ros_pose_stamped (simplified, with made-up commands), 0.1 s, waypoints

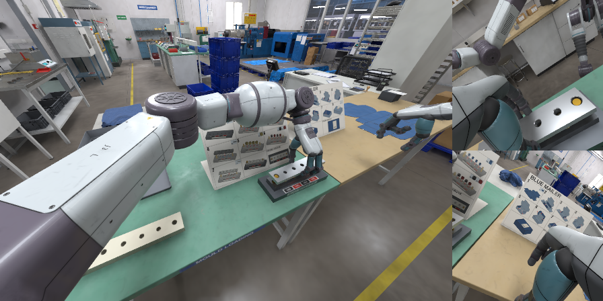R 772 -596 1033, 0 1 -100, 90 43 0, 41, tips 21 16 154, 21 100 155, 9 54 93. L 687 -242 944, -1 0 -100, 86 51 -1, 49, tips 21 -22 153, 31 -91 155, 5 -92 155. Base. Head 5 39. Camera 231 8 1375, 77 7 -63, 9 -100 0
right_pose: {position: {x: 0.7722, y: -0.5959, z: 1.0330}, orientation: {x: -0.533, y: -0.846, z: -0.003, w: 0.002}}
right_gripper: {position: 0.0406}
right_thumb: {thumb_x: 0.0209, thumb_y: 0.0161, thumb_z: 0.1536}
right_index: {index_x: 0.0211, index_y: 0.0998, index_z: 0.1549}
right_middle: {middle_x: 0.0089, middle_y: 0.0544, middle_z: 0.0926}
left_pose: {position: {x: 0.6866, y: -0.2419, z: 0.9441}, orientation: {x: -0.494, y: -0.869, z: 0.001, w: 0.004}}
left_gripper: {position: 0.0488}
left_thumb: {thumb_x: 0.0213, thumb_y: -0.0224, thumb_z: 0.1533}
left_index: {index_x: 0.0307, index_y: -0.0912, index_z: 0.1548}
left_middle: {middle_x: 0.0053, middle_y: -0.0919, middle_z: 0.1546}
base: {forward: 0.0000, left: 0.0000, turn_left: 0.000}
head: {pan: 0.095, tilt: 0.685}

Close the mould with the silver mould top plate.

right_pose: {position: {x: 0.7712, y: -0.5952, z: 1.0339}, orientation: {x: -0.531, y: -0.848, z: -0.001, w: -0.003}}
right_thumb: {thumb_x: 0.0211, thumb_y: 0.0165, thumb_z: 0.1536}
right_index: {index_x: 0.0211, index_y: 0.1001, index_z: 0.1549}
right_middle: {middle_x: 0.0089, middle_y: 0.0544, middle_z: 0.0927}
left_pose: {position: {x: 0.6856, y: -0.2414, z: 0.9317}, orientation: {x: -0.501, y: -0.865, z: -0.003, w: -0.001}}
left_gripper: {position: 0.0342}
left_thumb: {thumb_x: 0.0243, thumb_y: -0.0545, thumb_z: 0.1452}
left_index: {index_x: 0.0295, index_y: -0.0694, index_z: 0.1495}
left_middle: {middle_x: 0.0054, middle_y: -0.0803, middle_z: 0.1509}
base: {forward: -0.0002, left: -0.0003, turn_left: 0.000}
